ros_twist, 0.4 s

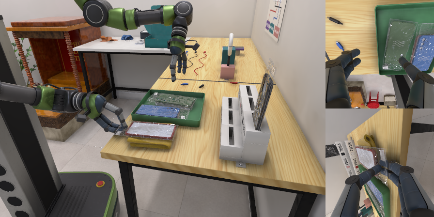R 407 -138 826, 79 -20 -58, -56 14 -82, 0, tips 0 -4 143, 12 8 147, -12 8 147. L 600 127 913, 0 0 -100, -36 -93 0, 87, tips 0 53 145, 12 -52 147, -12 -52 147. Base. Camera 568 -723 1203, -4 88 -47, 100 2 -4

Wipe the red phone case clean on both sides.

right_twist: {linear: {x: -0.021, y: 0.073, z: -0.001}, angular: {x: 0.00, y: 0.00, z: 0.00}}
right_gripper: {position: 0.000}
right_thumb: {thumb_x: 0.000, thumb_y: 0.000, thumb_z: 0.000}
right_index: {index_x: 0.000, index_y: 0.000, index_z: 0.000}
right_middle: {middle_x: 0.000, middle_y: 0.000, middle_z: 0.000}
left_twist: {linear: {x: -0.002, y: -0.002, z: 0.002}, angular: {x: 0.00, y: 0.00, z: 0.00}}
left_gripper: {position: 0.087}
left_thumb: {thumb_x: 0.000, thumb_y: 0.000, thumb_z: 0.000}
left_index: {index_x: 0.000, index_y: 0.000, index_z: 0.000}
left_middle: {middle_x: 0.000, middle_y: 0.000, middle_z: 0.000}
cmd_vel: {linear: {x: 0.000, y: 0.000}, angular: {z: 0.000}}
